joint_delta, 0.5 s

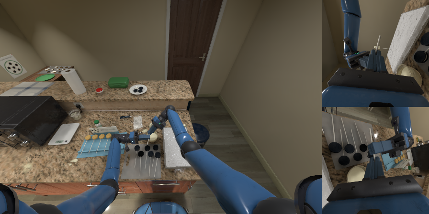R joints -14 41 50 51 -105 16, 556 70 1094, -42 67 -61, 9 70 71, 3. L joints 11 14 70 89 -99 -7, 517 79 1095, 5 -100 1, 0 -1 -100, 3. Torso joints 845. Base. Camera 113 -2 1775, 72 -1 -69, -2 -100 0

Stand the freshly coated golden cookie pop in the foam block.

R500500501500500500503 L499502498500498500509 B500500500
